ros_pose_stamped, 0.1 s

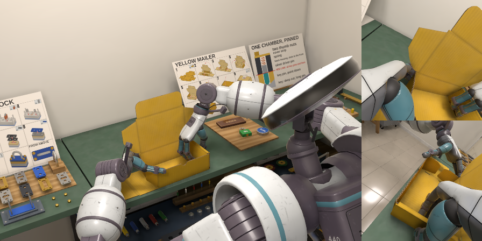R 792 -57 916, 0 -17 -99, -4 98 -17, 27, tips 22 36 152, 29 83 154, 6 84 153. L 783 145 939, 1 -88 -47, -98 -9 16, 119, tips 25 32 141, 30 -147 141, 6 -148 143. Base. Camera -561 690 1849, 80 -40 -45, -47 -88 -5
right_pose: {position: {x: 0.7920, y: -0.0571, z: 0.9163}, orientation: {x: 0.018, y: -0.996, z: 0.085, w: 0.004}}
right_gripper: {position: 0.0269}
right_thumb: {thumb_x: 0.0218, thumb_y: 0.0361, thumb_z: 0.1521}
right_index: {index_x: 0.0291, index_y: 0.0832, index_z: 0.1536}
right_middle: {middle_x: 0.0061, middle_y: 0.0836, middle_z: 0.1528}
left_pose: {position: {x: 0.7828, y: 0.1447, z: 0.9394}, orientation: {x: 0.662, y: -0.547, z: 0.329, w: 0.393}}
left_gripper: {position: 0.1190}
left_thumb: {thumb_x: 0.0250, thumb_y: 0.0321, thumb_z: 0.1413}
left_index: {index_x: 0.0297, index_y: -0.1473, index_z: 0.1412}
left_middle: {middle_x: 0.0056, middle_y: -0.1483, middle_z: 0.1430}
base: {forward: 0.0000, left: 0.0000, turn_left: 0.000}

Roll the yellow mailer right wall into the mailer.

right_pose: {position: {x: 0.7919, y: -0.0545, z: 0.9116}, orientation: {x: 0.018, y: -0.992, z: 0.124, w: 0.004}}
right_gripper: {position: 0.0276}
right_thumb: {thumb_x: 0.0219, thumb_y: 0.0357, thumb_z: 0.1519}
right_index: {index_x: 0.0292, index_y: 0.0834, index_z: 0.1537}
right_middle: {middle_x: 0.0062, middle_y: 0.0842, middle_z: 0.1528}
left_pose: {position: {x: 0.7832, y: 0.1445, z: 0.9376}, orientation: {x: 0.661, y: -0.549, z: 0.332, w: 0.390}}
left_thumb: {thumb_x: 0.0209, thumb_y: 0.0290, thumb_z: 0.1427}
left_index: {index_x: 0.0294, index_y: -0.1462, index_z: 0.1418}
left_middle: {middle_x: 0.0055, middle_y: -0.1470, middle_z: 0.1436}
base: {forward: -0.0001, left: 0.0000, turn_left: 0.000}
